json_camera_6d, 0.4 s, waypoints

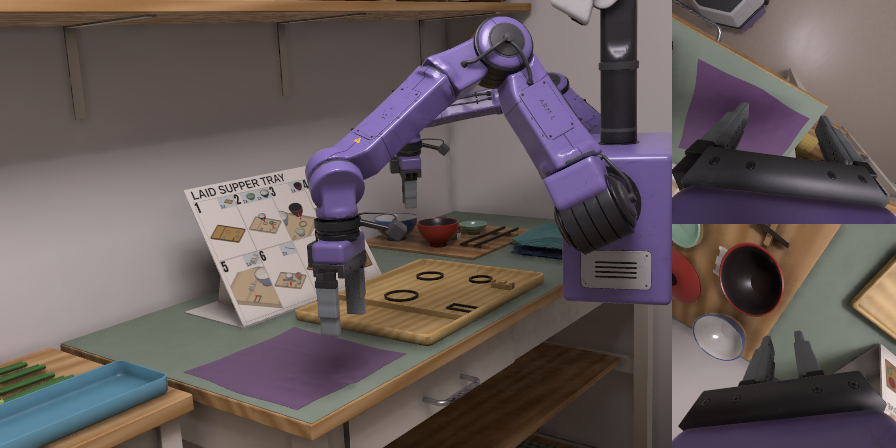R 185 -58 2057, 6 94 35, 7 34 -94, 30. L 12 139 1233, 7 98 20, -37 21 -91, 94. Base. Camera 1304, -7 -98 -20
{"right": {"position": [0.185, -0.058, 2.057], "rotation": [0.996, -0.079, 0.046, 0.070, 0.342, -0.937], "gripper": 0.030}, "left": {"position": [0.012, 0.139, 1.233], "rotation": [0.927, 0.014, -0.376, -0.370, 0.208, -0.905], "gripper": 0.094}, "base": [0.000, 0.000, 0.000]}

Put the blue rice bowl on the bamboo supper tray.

{"right": {"position": [0.172, -0.059, 2.158], "rotation": [0.985, -0.093, 0.145, 0.169, 0.378, -0.910], "gripper": 0.030}, "left": {"position": [0.012, 0.139, 1.233], "rotation": [0.927, 0.014, -0.376, -0.370, 0.208, -0.905], "gripper": 0.094}, "base": [0.000, 0.000, 0.000]}
